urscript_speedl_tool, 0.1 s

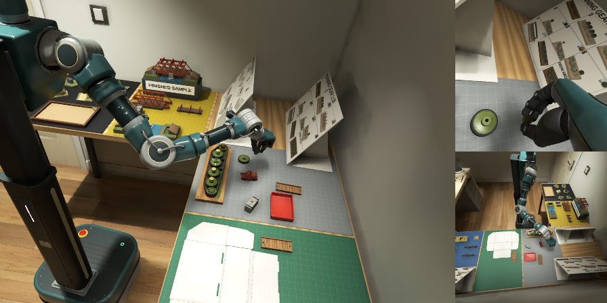R 187 745 933, 4 100 4, 68 -5 73, 7, tips 15 35 124, 24 57 125, 6 56 125, -10 43 56, -22 42 51. Base. Camera 826, 5 63 77, 100 -9 0

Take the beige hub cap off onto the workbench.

speedl(in_tool([-0.093, 0.132, 0.042, 0.02, 0.01, -0.17]), a=5)
rq_move(255)
set_thumb([0.000, 0.000, 0.000])
set_index([0.000, 0.000, 0.000])
set_middle([0.000, 0.000, 0.000])
set_ring([0.000, 0.000, 0.000])
set_little([0.000, 0.000, 0.000])
set_base([0.000, 0.000, 0.00])
